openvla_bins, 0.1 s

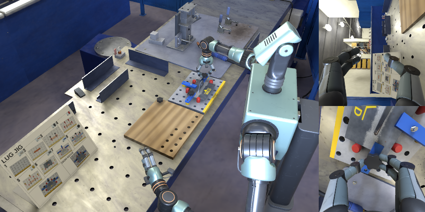R 301 -209 2022, 3 75 66, -100 2 3, 30, tips 0 -24 145, 12 24 146, -12 22 146. L -65 214 1297, -40 -62 68, -2 74 67, 55, tips 0 37 145, 12 -35 146, -12 -35 146. Base. Camera 1283, -3 -74 -67

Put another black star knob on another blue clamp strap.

128 128 128 129 154 154 29 128 126 129 128 130 129 128 130 129 128 128 128 128 128 128 112 128 128 128 128 128 128 128 128 128 128 128 128
